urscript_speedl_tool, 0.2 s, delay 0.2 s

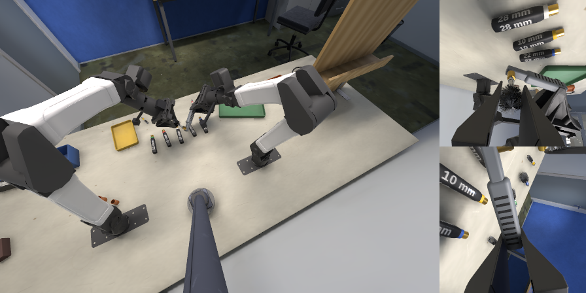R -119 525 465, -77 53 35, -58 -81 -4, 21. L -189 505 375, 68 73 5, 9 -16 98, 28. Camera 626, 0 88 47, 100 0 0

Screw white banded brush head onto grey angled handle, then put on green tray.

speedl(in_tool([0.007, -0.002, -0.002, 0.00, 0.04, 0.01]), a=5) # right
rq_move(200) # right
speedl(in_tool([-0.006, 0.004, 0.002, 0.14, -0.03, 0.84]), a=5) # left
rq_move(168) # left
